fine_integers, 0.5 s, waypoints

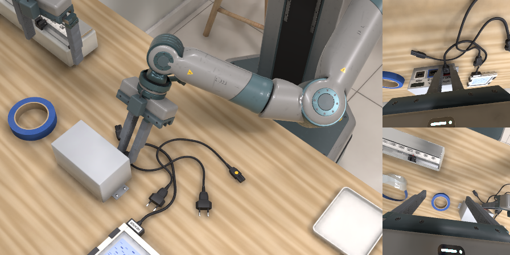R 647 -322 187, 0 0 -100, 0 100 0, 128. L 724 -77 43, 53 -8 -85, 14 99 0, 22. Camera 1250 417 1170, -49 -30 -82, -54 84 1
64705,-32202,18658,-3,-31412,-16,12800,72388,-7736,4333,1833,25749,-570,2167

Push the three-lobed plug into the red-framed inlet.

64800,-32240,18572,-1,-31415,-4,12800,72210,-7706,4308,1830,25810,-592,0
